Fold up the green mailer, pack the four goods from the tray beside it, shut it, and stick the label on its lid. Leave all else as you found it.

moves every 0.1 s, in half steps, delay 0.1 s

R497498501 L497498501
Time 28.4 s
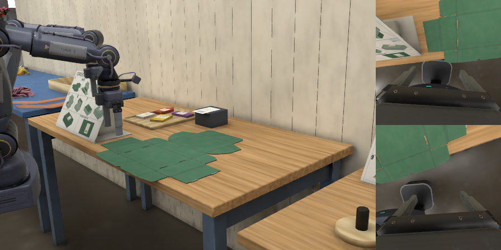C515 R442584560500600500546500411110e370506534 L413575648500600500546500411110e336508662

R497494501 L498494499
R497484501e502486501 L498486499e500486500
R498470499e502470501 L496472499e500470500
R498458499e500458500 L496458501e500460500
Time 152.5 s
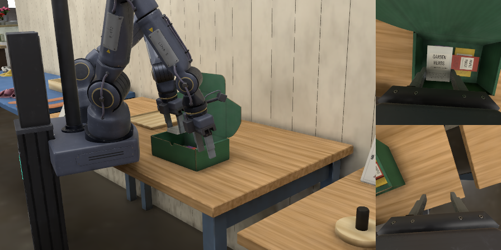C515 R515600541519598509543500410060e464474535 L490604621515598515567501426058e464501674

L497530501498502499500
L497562501
L496576501
L496570499
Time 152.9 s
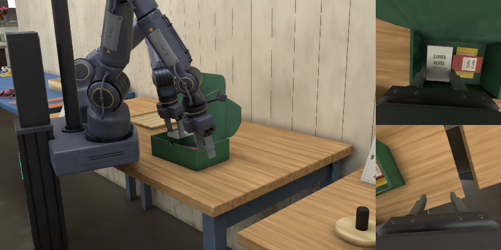C515 R515600541519598509543500410060e464474535 L490612621515598514566500425058e468506671

L498548499e522532490
L497526501e513522498
L499516502
L497514501501500498510
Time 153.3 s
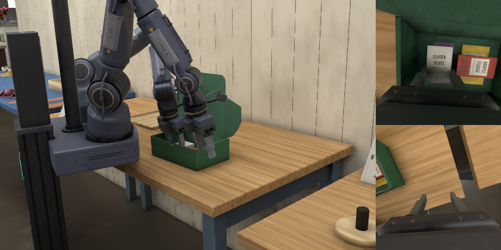C515 R515600541519598509543500410060e464474535 L489622621515598514566500425058e472511669

L497508501501500498508
hold
hold
hold
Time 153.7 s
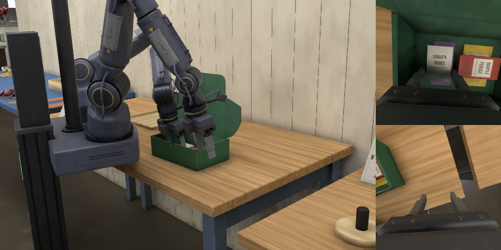C515 R515600541519598509543500410060e464474535 L489624621516598514566500425068e472512669

hold
hold
hold
R489486528 L498454499
R480474557 L497410501
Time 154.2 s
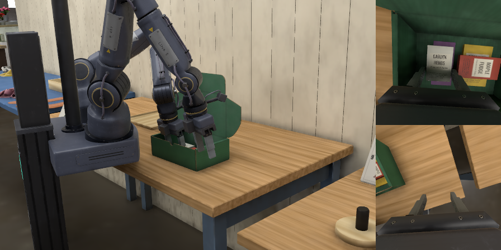C515 R515599542519598509543500410060e463474536 L490621621516598514566500425066e471510669

R476468570 L493390508500502500500e449434536
R478470569 L487402521499504502494e446446546
R478470569500502500500 L476416543500508500500e437448560
R476470570 L463432566500512500500
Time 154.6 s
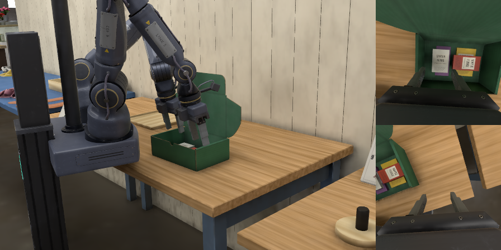C515 R510592557519598508543499410060e455472537 L487599626517598513564499423066e458497679

R476470570 L455450582500514500500
R476472570 L454458588500514500500
R478472569 L452462588502514501500e396464566
R478472569 L451462589502516501500e381466557
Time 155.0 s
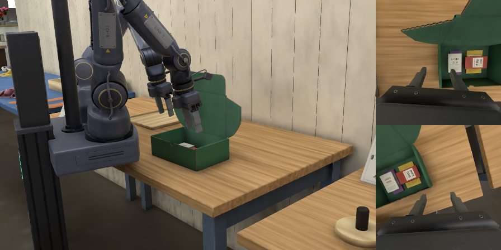C515 R505586572519598508543499410060e451471536 L478589643518598511555499417060e438487694

R477470568502502501500 L451462589499516502500e367464542
R477470568 L451460589500516500500e355462522
R477472566 L452462586502516501500e352462491
R480474563 L455464582502514501500e359462460
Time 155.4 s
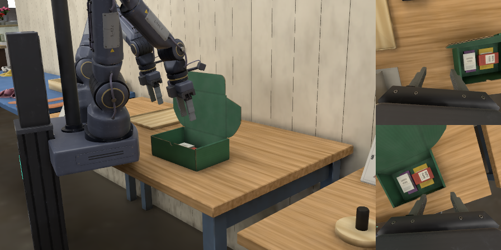C515 R501580586519598508542500409060e452471536 L467581662519598509545499411060e407479698

R487482540 L472478550
R493492515 L488492517500504500500
hold
hold
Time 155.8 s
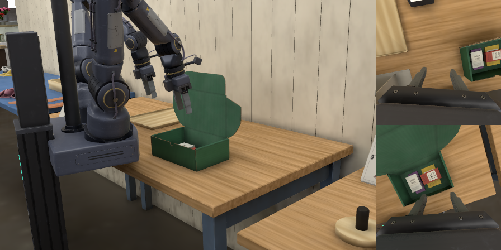C515 R499578592519598509542500409060e453471537 L464579669520598508541499409060e396476693

hold
B496495504
B490485512
L497498495502500501500 B483474521
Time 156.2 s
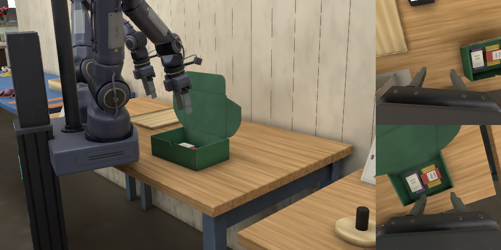C515 R499578591519598509543500410060e453471534 L462579667519598508543499410060e394476689

R499500491 B477464528
B472456534
B468450540
B467447542
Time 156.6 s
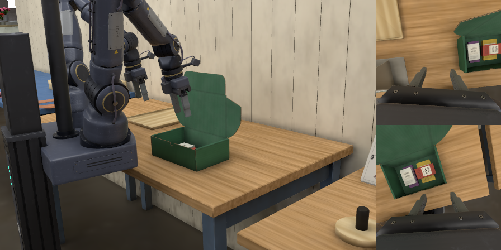C515 R497578578518598511552500414060e457471518 L453579650518598511551500414060e383476667

B466446543
B467447541
B469450539
B474458533
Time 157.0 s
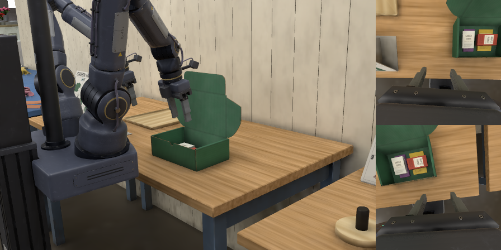C515 R497578562517598513562500421060e465471499 L444578629517598513561500421060e373476638

B478465528
B483475520
B490486511
hold
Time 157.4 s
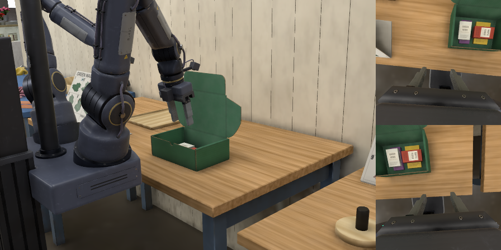C515 R498578554516598514567500426060e470471489 L441578618516598514566500425060e369476622

hold
hold
hold
hold
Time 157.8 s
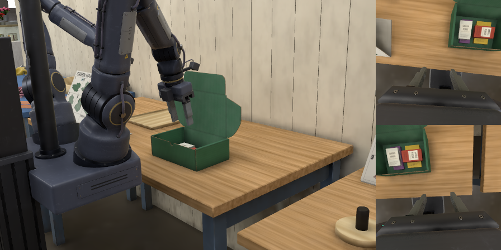C515 R498578555516598514567500426060e470471489 L441579619516598514566500425060e369476622

R518492508500484500472 L512490514500516500494
R538484520500468500500 L528484532500532500500
R545482523500462500500 L534482538500536500500
R545482523500462500500 L534480538500538500500
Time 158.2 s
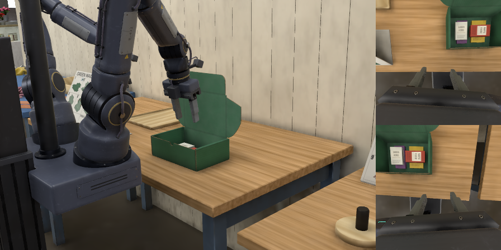C515 R504576558512598517579500439044e472471491 L446576624518598511552500414059e369478625

R545482523500462500500 L532480537500538500500
R545484525501462498500 L532482537500538500494
R545484525501462498500 L535484536503538499500e507530546
R542486526500462500500 L535486536503538499494
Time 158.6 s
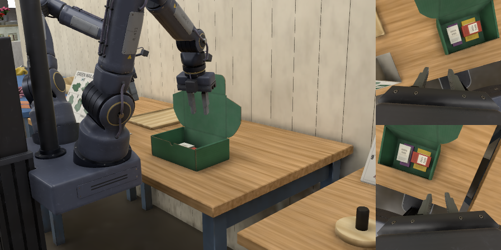C515 R514572564507598520593500464032e477472495 L453572632520598505525500403048e370483634

R540488527500462500500 L535488534500538500500
R541490530501460498500 L537490535500538500494
R540492532501462498500 L537492535500538500500
R542494534500462500500 L539494535502538501496
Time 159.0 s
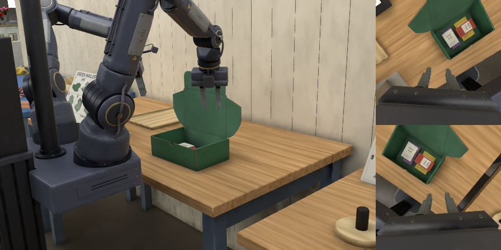C515 R523570570502598521600500492032e485474501 L461570640521598499497500400036e374491644

R539496535500462500500 L540496533502538501500
R539498535501462498500 L540498532501538498500
R537498535501462498500 L538498533501536498500
R537498535500464500500 L538498533500536500500e539546535
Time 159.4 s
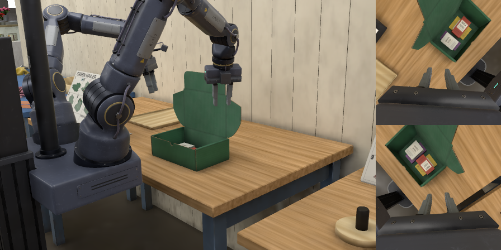C515 R532570579496598520598500521032e495479507 L470570648520598493469500405032e381499652

R539498535500464500500 L540498533500538500500e544548533
R539500535501462498500 L542498534500538500500e546546527
R537498535501462498500 L540498533503538499500
R537498537500462500500 L540498533503538499500
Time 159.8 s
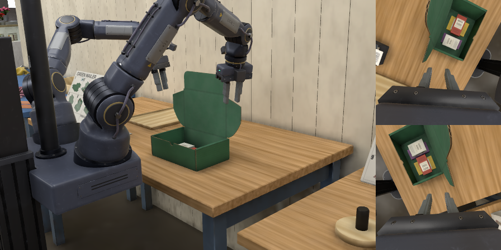C515 R540570587490598518588500547032e504486515 L479570655517598488443500418032e391509658

R539498535500462500500 L538498533500536500500
R538498533500464500500 L539498531500536500500
R521500519500478500500 L524500518500522500500
R505500506
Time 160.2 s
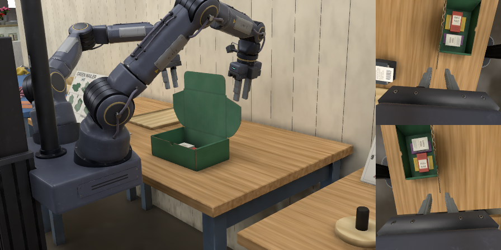C515 R548570593485598515575501567032e511493522 L487570662513598484426499433032e401515660

L496498499503500499500
hold
hold
hold
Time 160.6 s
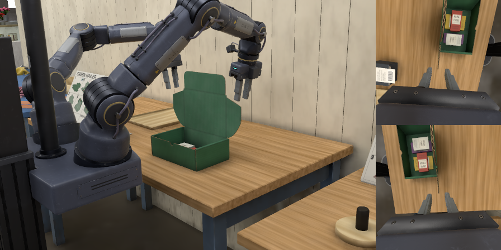C515 R548570593486598515575501567032e511493522 L486570662514598485426500433032e400515660

hold
R498496499 L499498497
hold
hold
R499498497 L499498497
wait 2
R491526508499500502500 L507524492497498501500
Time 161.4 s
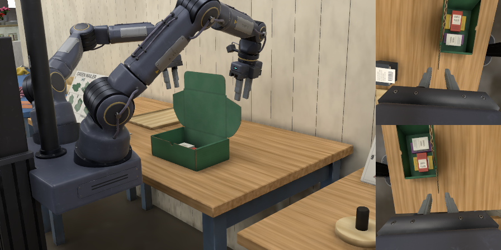C515 R548570593486598515575501567032e511493522 L487570661514598485426500433032e400515660

R486552519499502504500 L514552483496496505500
R482566524497504503500 L519566479496498505500e529540509
R481558521 L517558478497498501500
R483536514 L509536486
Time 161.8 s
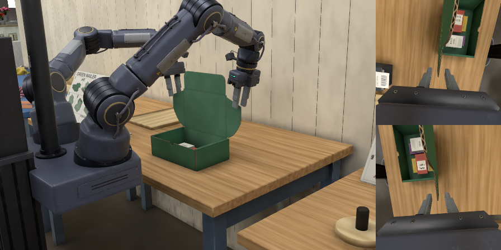C515 R544582598484598514576503565032e514497527 L490582658512598482427496432032e405521661

R493510502500500500500
L499498497500500500500
R501498498500500500493 L499498497500500500493
R500498500
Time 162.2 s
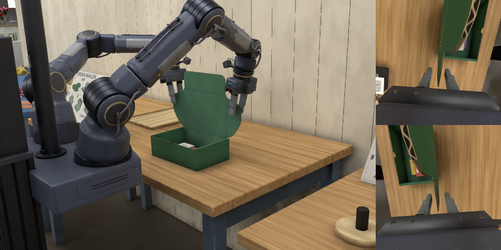C515 R544584598484598514576503565032e514498528 L491584657512598482427496431032e406522661

hold
R498498499500500500493
hold
R498498499500500500493 L498498499500500500493
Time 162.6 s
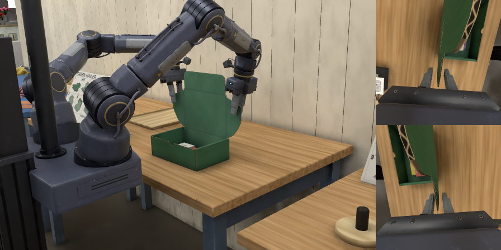C515 R544584598484598513576503565018e514498528 L491584657512598482427496431025e406522661

hold
R499498497500500500496 L499498497500500500493
hold
R499498497500500500497 L498498499500500500496
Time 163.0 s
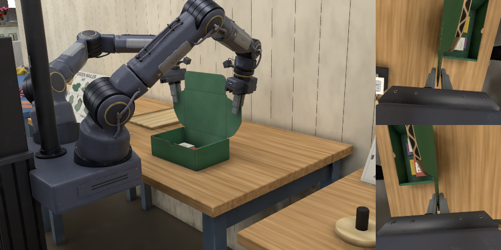C515 R544584598484598513576504565004e514498528 L491584657512598482427496431011e406522661

L498498499
L498498499500500500497
hold
hold
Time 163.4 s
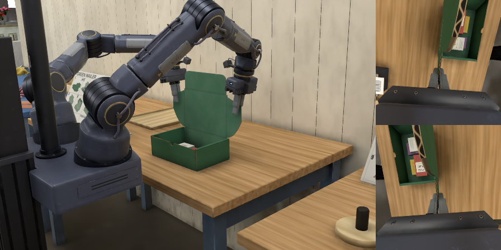C515 R544584598484598513576504565002e514498528 L491583657512598482427496431002e406522661

R498498499500500500504
hold
L499498497500500500504
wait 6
R490500493504516495500 L492498491503484497500
R483500488506532494500 L486498485506470495500
R481500488506538495500 L485498483506462495500
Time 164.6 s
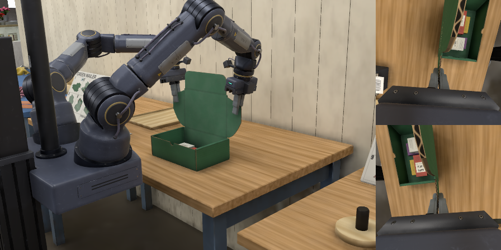C515 R543584597487598516580501560002e512495525 L490583656514598485433498426002e402519661

R482500490503538499500 L488500484501460498500
R485500493500538500500 L492500485500462500500
R485500495499540502500 L492498485499462502500e494484494
R483500495500538500500 L493498483499462502500
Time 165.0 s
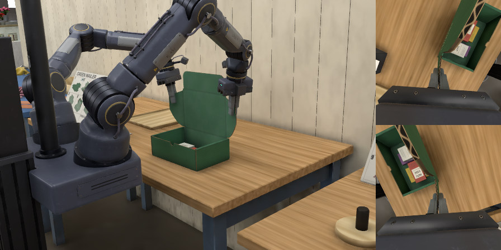C515 R540584596493598520594499535002e508490523 L488583653519598491456501410002e398514660

R482500497500538500500 L495498484499460502500
R482500497500538500500 L495498482499462502500
R482500498500540500500 L497498482499462502500
R482500498500540500500 L497500482500462500500
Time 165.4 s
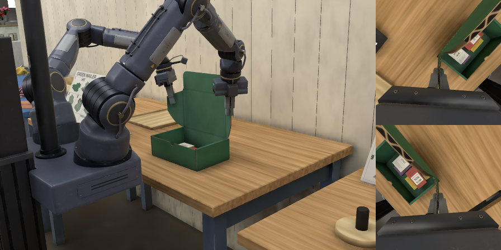C515 R537584595499598521600499507002e503486523 L487584650521598497483500401002e398509657

R481500500502538501500 L498500480500462500500
R481500500503538499500 L496500478503462499500e507480485
R479502500505538497500 L496500478503462497500
R479502500506536495500 L498502479504464495500
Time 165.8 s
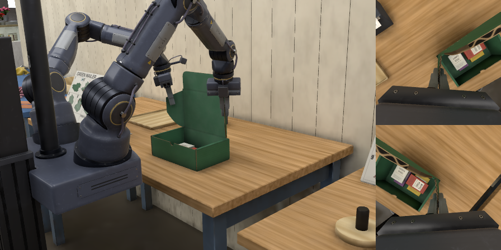C515 R533584595506597522597499478002e497482524 L486584647523597504512501401002e398503653

R479504500508536496500 L498502479504464493500
R479504502508536496500 L499502477502462492500
R479504502508538496500 L501504477502462492500
R480504504509536497500 L502504480502464492500
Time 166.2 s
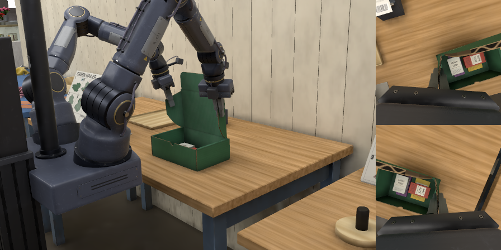C515 R529585595516596524587497451002e491478527 L486584643526596514540503408002e400497648

R480504504509536497500 L502504480502464492500e517488485
R481504507509536497500 L502504480500464492500
R481506507509534497500 L502504480501466490500
R481510500515528492500 L498508479507474485500
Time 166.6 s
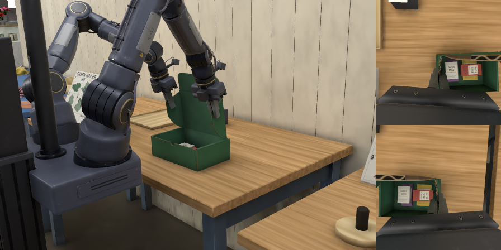C515 R525585596526593525571499429002e483476532 L486585639527594523563501423002e404494644

R478516495519518485500 L492514479512482481500
R478522489521508481500 L487518481517492478500
R475528486519502479500 L483522482520498477500
R475530486520498477500e369538623 L481526481522500476500e523508499
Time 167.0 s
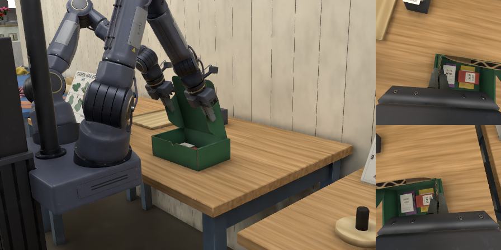C515 R522589594540585535562503421002e463475545 L484589636538585537572498431002e406490639

R478532485521498473500e375570633 L481528481523502474500e536526511
R481534486524498472500e392598632 L485530483525502472500
R485532487524500472500e417618619 L488530484525502474500
R487534489524500470500 L490532484525502472500
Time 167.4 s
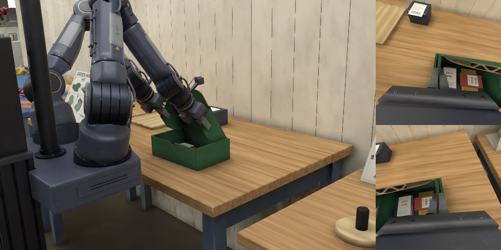C515 R518595591555568549562505422002e440494572 L480595633553568551571496430002e416499642

R488534490524498470500 L492532485524502472500
R490536491524498470500 L494534486525500472500
R494534494524498472500 L495532488525502474500
R497516497509498484500e484578524 L499516491512502487500
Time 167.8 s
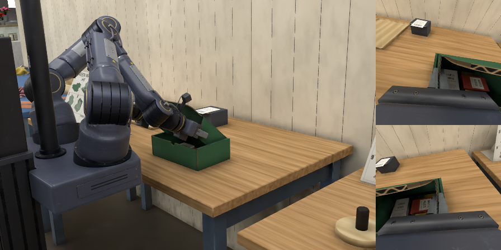C515 R516602589567545559563506423002e432523588 L478602631565545561570495429002e434518644

R500494500491498503500e497480491 L501492496496504507500
R501478503481496513500 L504478501488504519500
R503476503481496515518 L504476501487506521518
R504484501487498508500 L504482499491504514500
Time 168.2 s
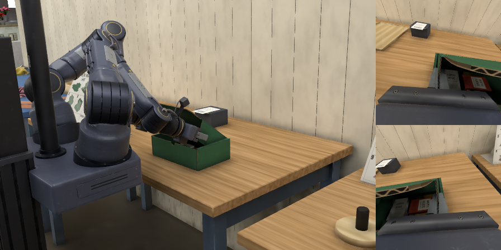C515 R516600589564552557565504424002e433512584 L479600631562552558569497428002e427509644

R502492501495498503500
hold
hold
hold
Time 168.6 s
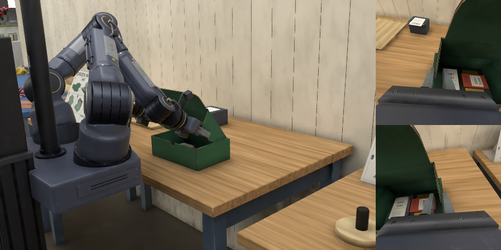C515 R517599590563554556565503424020e434509582 L479599631562555556569497427020e425506644

R482486484 L482486484
R466474468 L467472471
R459466462e461472471 L459464462
R468468463499500502500 L461468469499500502500
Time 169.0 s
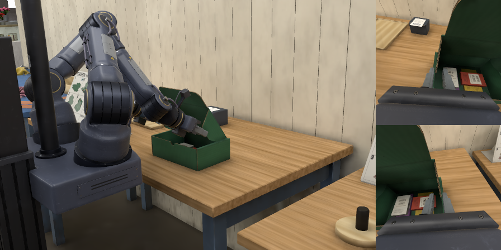C515 R512595586563554556565503424020e429505578 L475595627562555557569497427020e424503641

R507482456495498515500 L462482507493502510500
R549492450493494529540 L461494544486502519500
R566492449493492536540e672402420 L461500563483502522500
R562480450494488534540e640408389 L463500564482504524500
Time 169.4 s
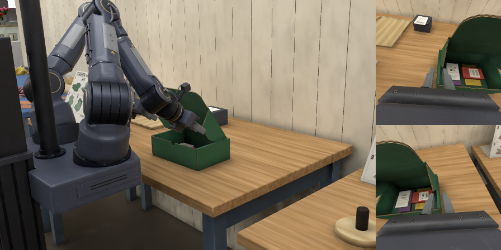C515 R516592577553564556567509426020e452488567 L466592631557564552568498427020e404492642

R544458459492478520540e577418373 L472502556482504524500
R532438470487472508540e522430371 L487504555481502521500
R519428487484468497540e478446390 L503506549479502521500
R509422499483466488540e454462419 L515508547477502520500
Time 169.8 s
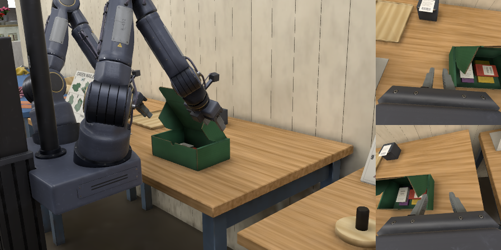C515 R525582569535574557576513436069e461473541 L462593643546579541567499426020e390484637

R503420505483466486534e443476449 L526510544476504518500
R500422506485466487500e441490480 L531512541476504516500
R495428511485466487500e446500500 L534514538477504514500e510536541
R490432520483466486500e446504510 L537516535473506513500
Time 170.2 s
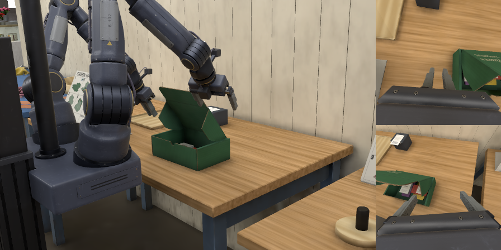C515 R527565570528578557590499457110e449470534 L468596653536590525565495425020e393487640

R480440536485466487500 L542516528470506507500
R473448546485466487500 L546516521472506502500
R469454553485466487500 L549516517471506497500
R466462556485466487500 L550514516472506495500
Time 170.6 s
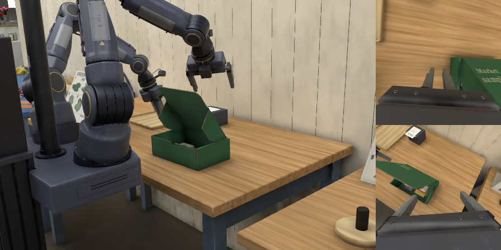C515 R522553578522582553597486482110e438471537 L478599659533594504563481424020e393502653

R459474556487466488500 L550514514473506494500
R453484557487466488500 L553514512473506494500
R449494557487466488500 L553516512473506494500
R447502557487466488500 L551516510473506494500
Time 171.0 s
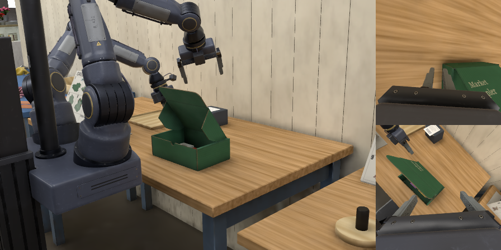C515 R513548591517585549597476508110e431474541 L489603663537591483558463428020e397518662

R445506554485468487500 L552516502473504492500
R446506552484468484500 L551520491473504492500
R452506548482470484500 L549526471474504490500
R458506541479474481500 L548530454474502490500e530572505
